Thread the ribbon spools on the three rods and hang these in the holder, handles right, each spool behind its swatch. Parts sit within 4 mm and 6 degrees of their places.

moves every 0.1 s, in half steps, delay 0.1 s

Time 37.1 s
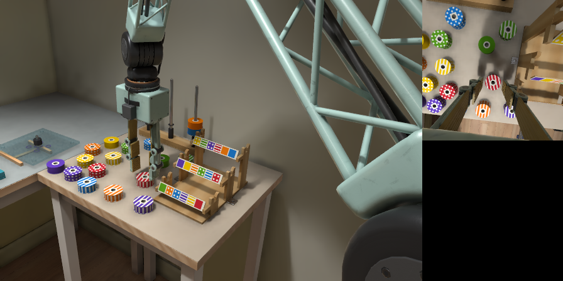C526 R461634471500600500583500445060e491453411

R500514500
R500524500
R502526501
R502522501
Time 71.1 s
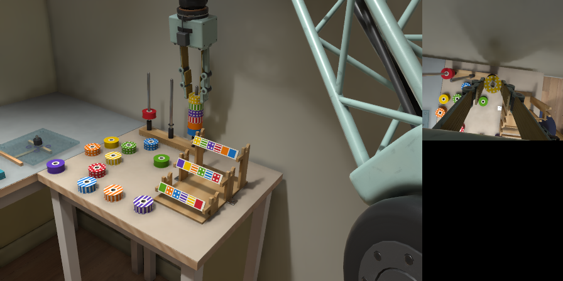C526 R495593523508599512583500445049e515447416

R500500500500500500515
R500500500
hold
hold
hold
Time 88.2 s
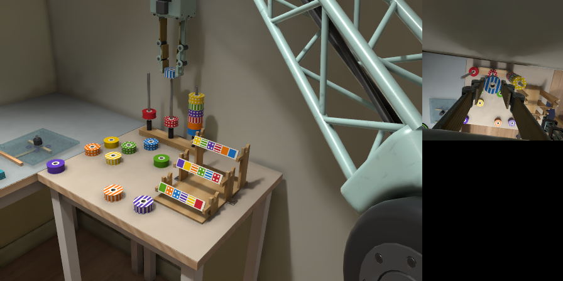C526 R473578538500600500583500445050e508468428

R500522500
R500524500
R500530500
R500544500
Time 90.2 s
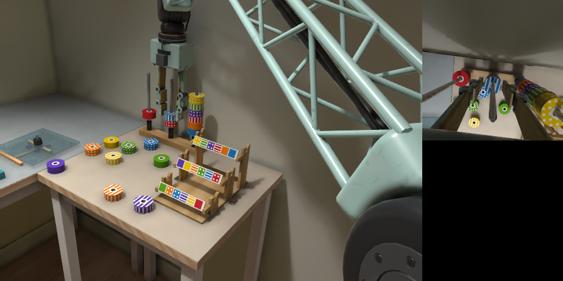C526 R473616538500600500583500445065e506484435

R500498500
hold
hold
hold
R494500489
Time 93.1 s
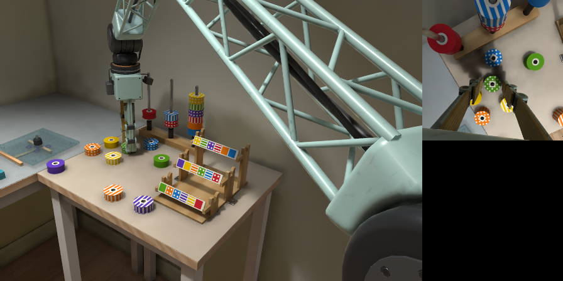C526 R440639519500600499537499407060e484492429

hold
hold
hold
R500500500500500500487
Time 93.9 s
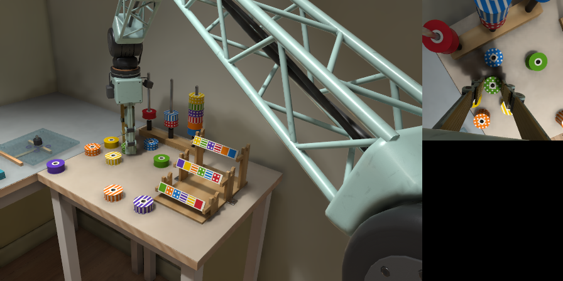C526 R440641519500600500537500407050e483493430

hold
R500488500500500500496
R500474500
R499464497
R497462497500498500500
R497450490500494500500
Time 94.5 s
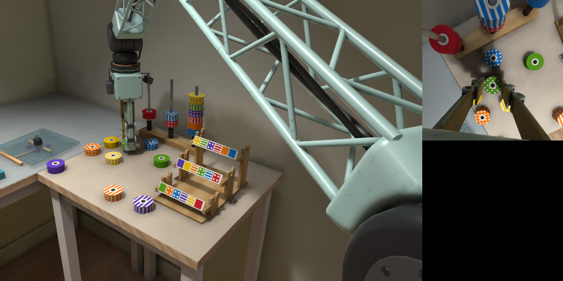C526 R440636519500600500537500407050e484489428

R497434486498490499500
R506412491498488499500
R518404498498486499500
R532400506498486499500
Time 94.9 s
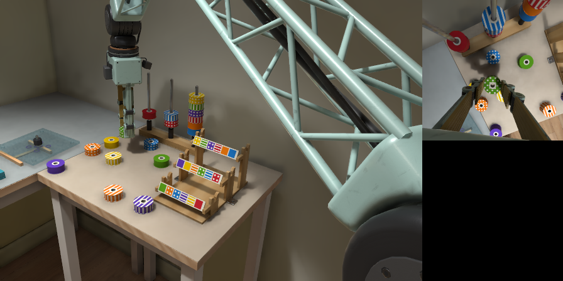C526 R440622517500600501543501410050e485478424

R541400516498486499500
R543404521496486499500
R545406522496486499500
R545408522499486497500
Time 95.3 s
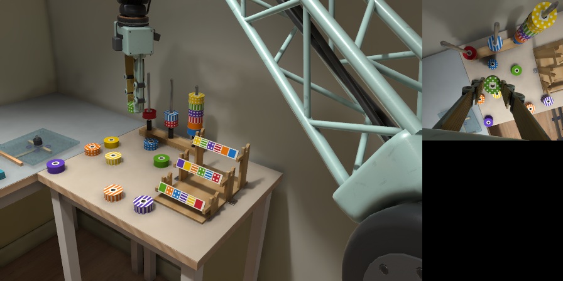C526 R448600520499600501553501415050e492467421

R551410524499484497500
R559424536498484499500
R568444551498484499500
R568476557498486499500
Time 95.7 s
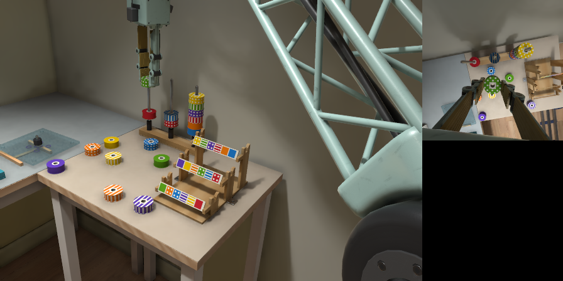C526 R459580525500600500563500422050e500461420

R564494556501488498500
R547504545503492499500
R528504526503496499500
R513504511503498499500
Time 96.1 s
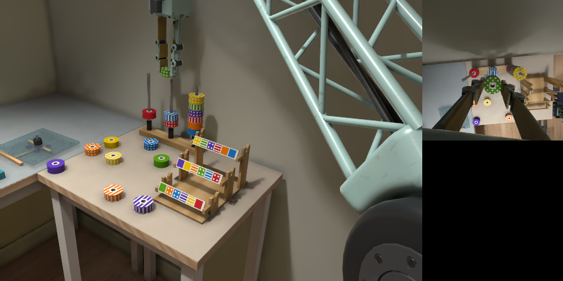C526 R472577536500600499569500428050e507467427

hold
hold
hold
R500508500
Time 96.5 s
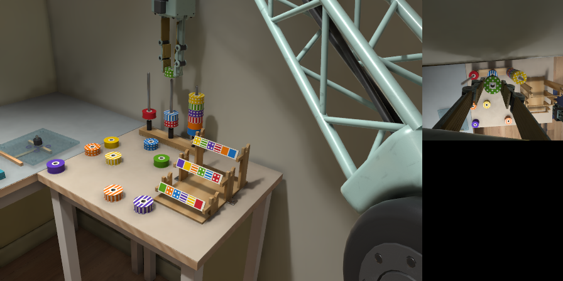C526 R474577538500600500570500429050e508468428

R500516500
R499522502
R500524500
R500528500
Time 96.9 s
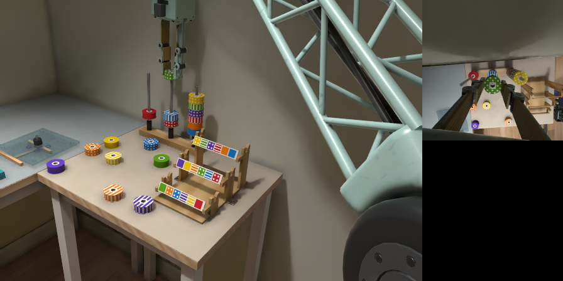C526 R474580538500600500570500429050e508469428

R500536500
R500552500
R500568500
R499578502
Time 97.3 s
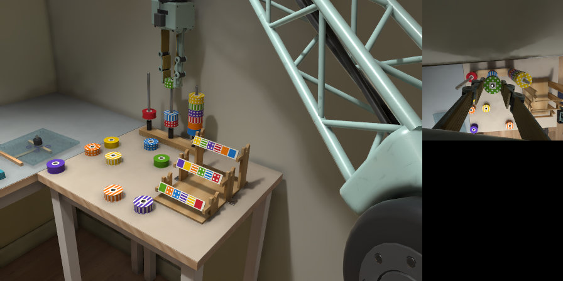C526 R474589538500600500570500429050e507472430

R500578500
R500570500
R500552500
R501534498
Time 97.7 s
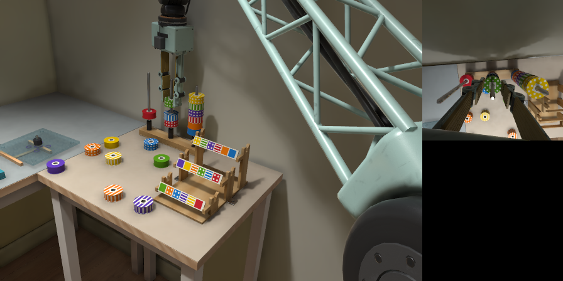C526 R474605538500600500570500429050e506479433

R500522500
hold
hold
R500500500
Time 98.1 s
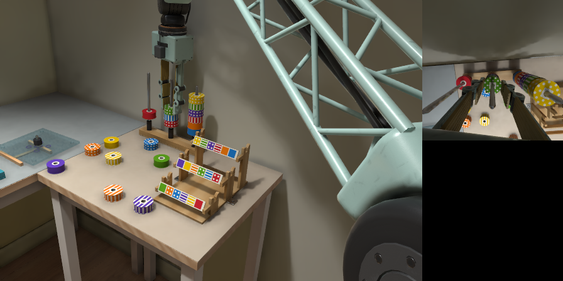C526 R474611538500600500570500429050e506481434

hold
R500500500500500500515
hold
hold
hold
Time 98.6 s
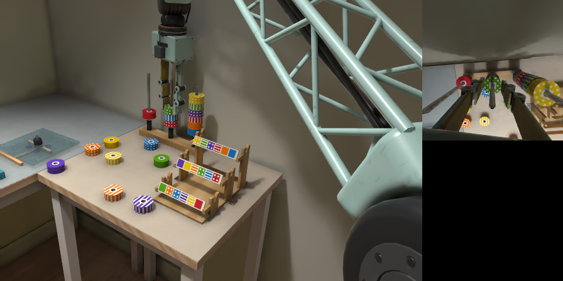C526 R474611538500600500570500429059e506481434

hold
hold
R490500492
R481500482
R465500464
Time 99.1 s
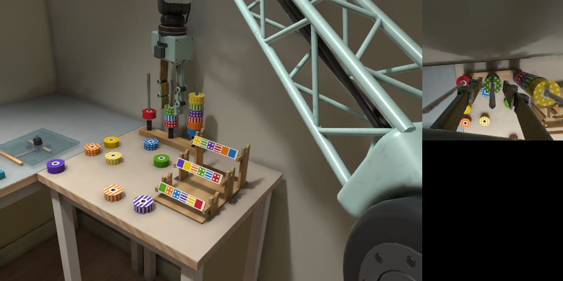C526 R473611538500600500570500429065e506481433

R452500448500498500496
R446504431
R451506418498496499500
R462512407498496499500
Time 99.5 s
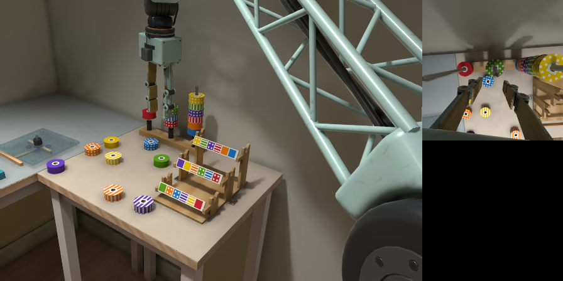C526 R463611527500600501571501429064e500473428

R472516403498496499500
R476516402
R476518404497496501500
R476518402496496500500
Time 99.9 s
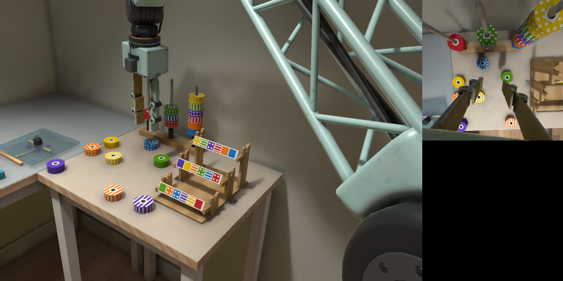C526 R456615506500600502573501431061e495460418

R478518403496496500500
R476520404496496499500
R476518404496496499500
R476518402496496500500
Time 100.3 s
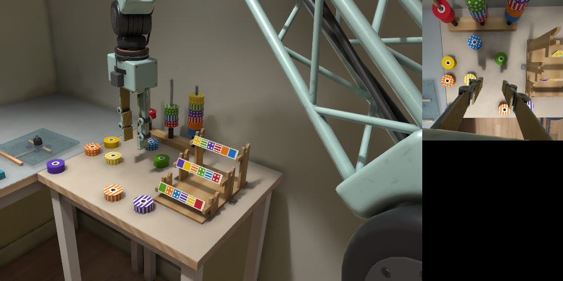C526 R451619485500600502575501433061e490451409

R478518405496496500500
R478522405496496499500
R477526411496496499500
R483536429496496500500
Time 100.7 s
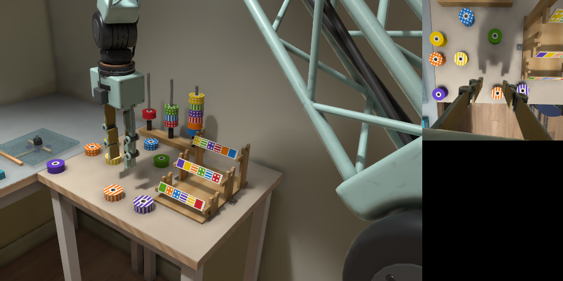C526 R446623464500600502577501436061e484446401

R489548452496496500500
R496546477
R499530493
R501514498
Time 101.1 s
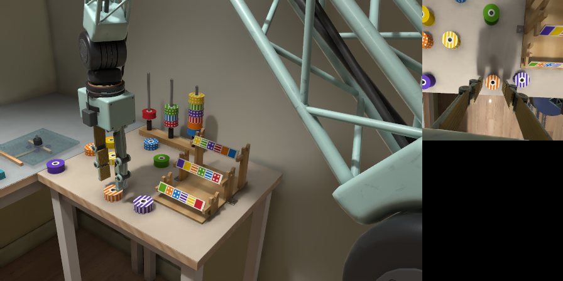C526 R443632453501600501578500438061e478448399

hold
R500500500
hold
hold
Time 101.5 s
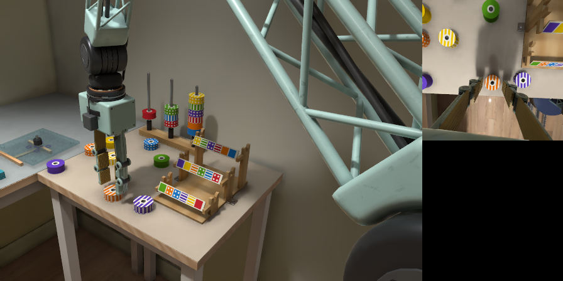C526 R443634452500600500578500438061e478449400

R500506500
R500512500
R500522500
R500526500
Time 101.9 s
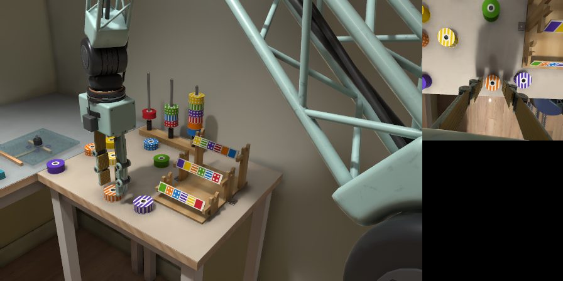C526 R443635452500600500578500438061e477450401

R499524502
R500516500
R500508500
hold
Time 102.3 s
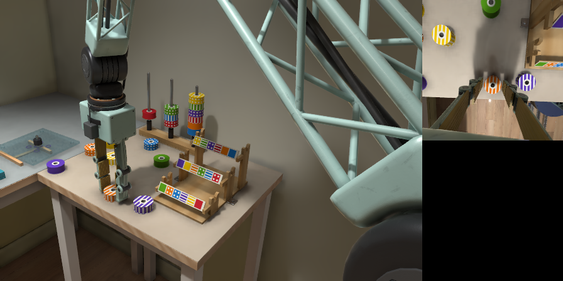C526 R443640452500600500578500438061e476454403

hold
R501500498500500500486
hold
hold
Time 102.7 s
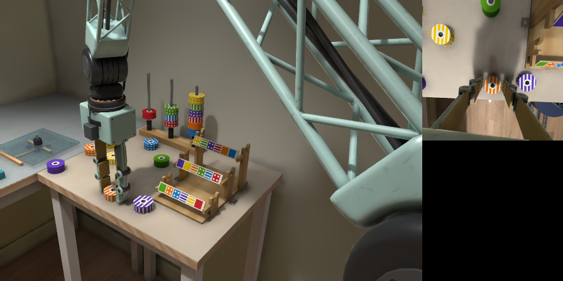C526 R443641452500600500578500438061e476454403

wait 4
R500500500500500500495
hold
hold
R500486500
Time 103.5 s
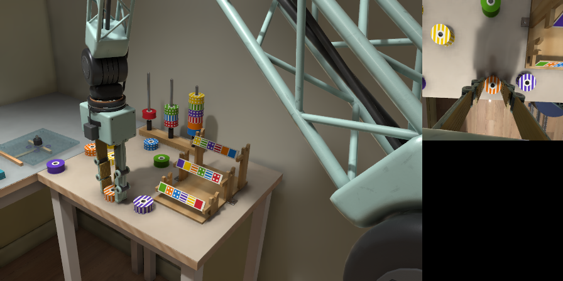C526 R443641452500600500578500438050e476454403

R500470500
R500442500
R500422504500498500500
R505406519
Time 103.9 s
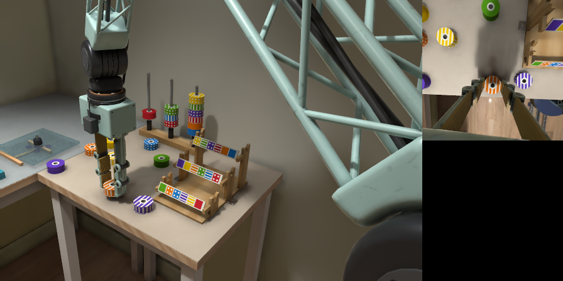C526 R443634452500600501578500438050e478449400

R511406537498498499500
R519420559496498499500
R527432578498498499500
R529446589500498500500
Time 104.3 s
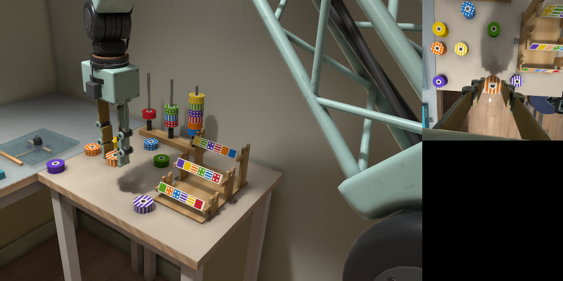C526 R445614460500600500579500439050e486439396

R532448592500498500500
R531450594503498499500
R530452592503498499500
R530450592503498499500
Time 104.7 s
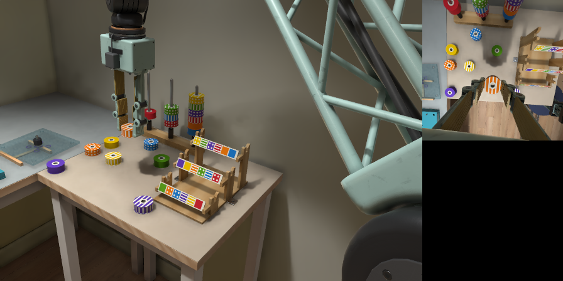C526 R452602479500600499580499441050e493440401

R532450592503498499500
R531450594503498499500
R529450594504498500500
R530452592504498500500
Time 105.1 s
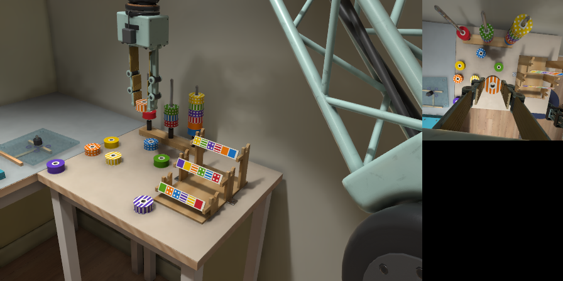C526 R459590499500600499581499442050e499445408

R532452592504498501500
R535458596502498501500
R535470596502496501500
R536484594
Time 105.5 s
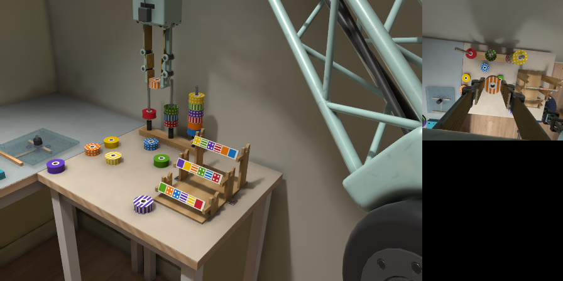C526 R465580519500600499582499443050e504453416

R535494585
R527502562
R518504537
R507504516
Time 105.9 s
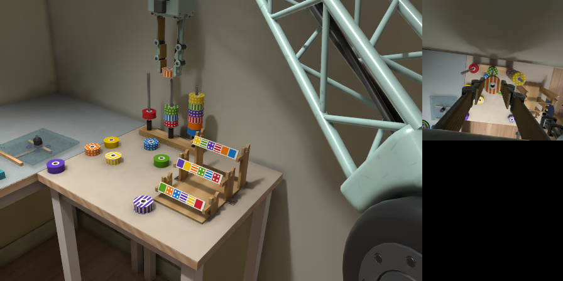C526 R473577536499600498583500444050e508467427

R502502505503498499500
hold
hold
R499510502
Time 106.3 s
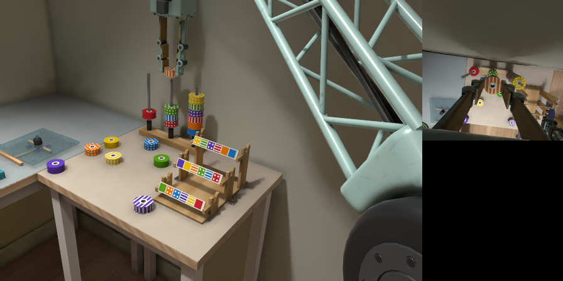C526 R474577538500600500584500445050e508468428

R499518502
R499524502
R500526500
R500534500
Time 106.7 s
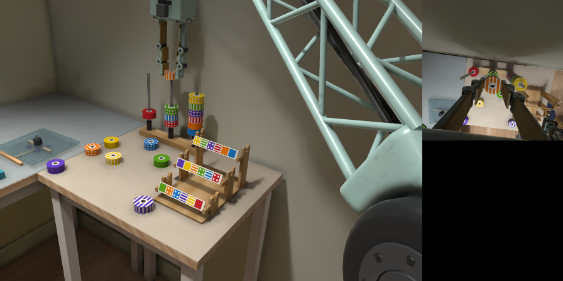C526 R473580538500600500584500445050e508470429

R500544500
R500560500
R500574500
R502574501
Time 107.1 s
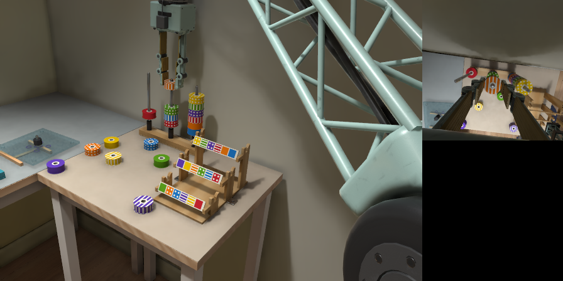C526 R473590538500600499584500445050e507473430

R500562500
R500540500
R500522500
hold
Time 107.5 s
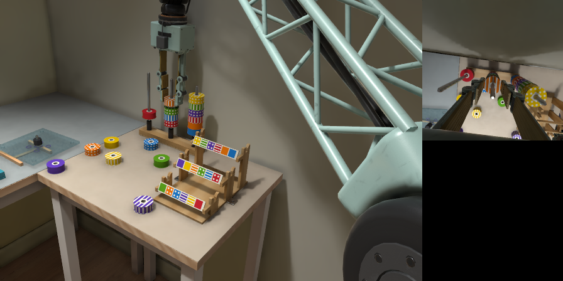C526 R473604538500600500584500445050e507479433

R500502500
R500500500
hold
R500500500500500500514
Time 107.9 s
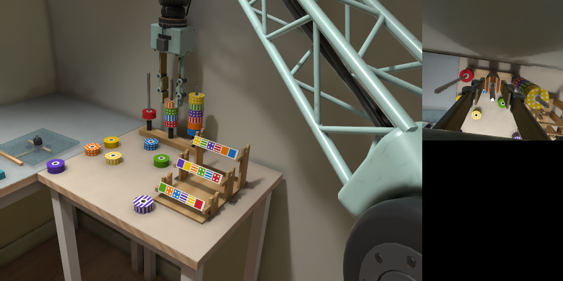C526 R474605538500600500584500445050e507479433

hold
R500500500
hold
hold
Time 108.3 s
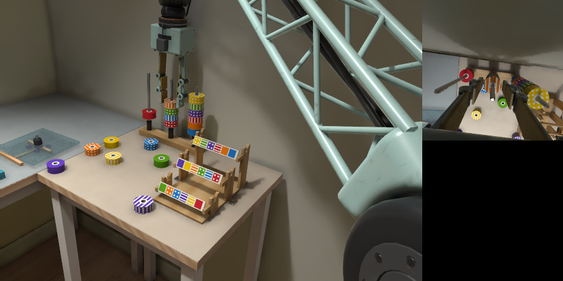C526 R474605538500600500584500445065e507479433

hold
R494500489
R485500477
R469498458
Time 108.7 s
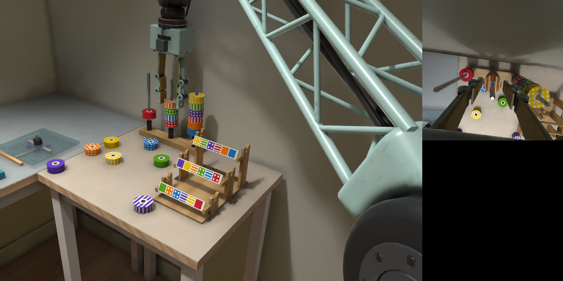C526 R473605537500600500584500445065e506478432

R456500442501500498496
R441510444
R428520460
R415536481
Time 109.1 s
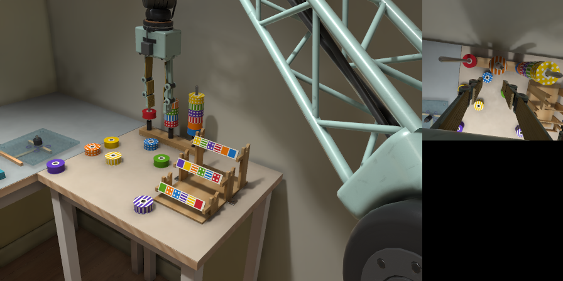C526 R462606526500600501584501445061e501470426

R408544498
R406548508
R406548508
R408548509
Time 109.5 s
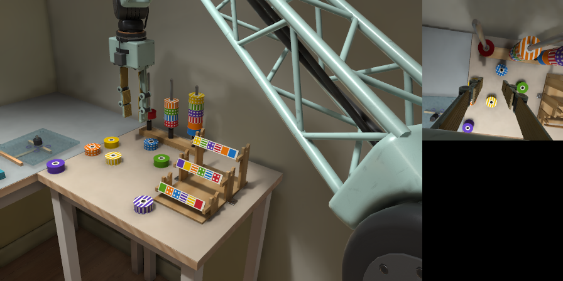C526 R442616525501600500584499445061e489481427

R411552508
R431562507
R453564505
R477554504
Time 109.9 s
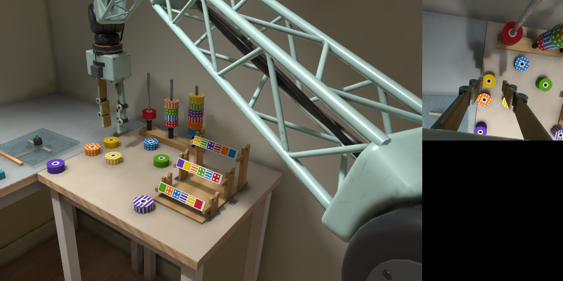C526 R425628526502600499584498445061e477501429

R492534503
R499514502
hold
hold
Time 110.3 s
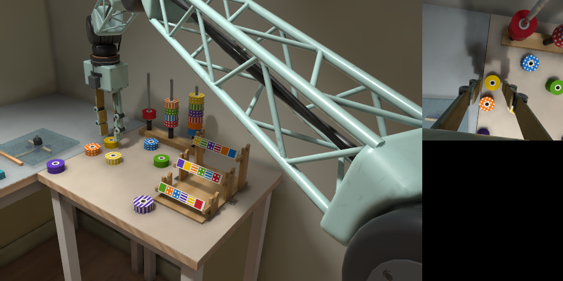C526 R423634527501600500584499445061e475507430

hold
R500506500
R500514500
R500522500
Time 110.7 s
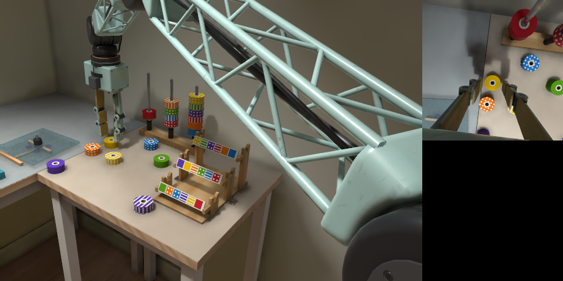C526 R423635527500600500584500445061e475507430

R500526500
R500524500
R500518500
R499508502
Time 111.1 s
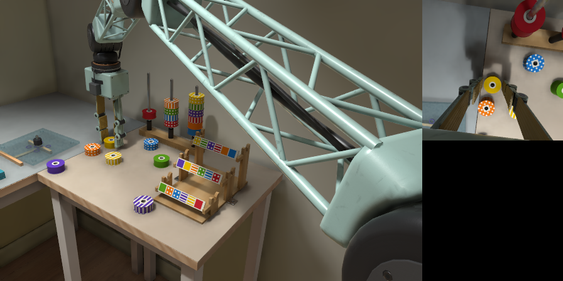C526 R423640527501600500584500445061e475510431

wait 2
R500498500500500500487
hold
R500500500
hold
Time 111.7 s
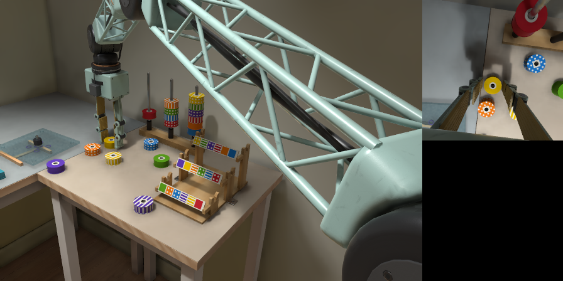C526 R423640527500600500584500445060e475511431

hold
hold
R500500500500500500495
hold
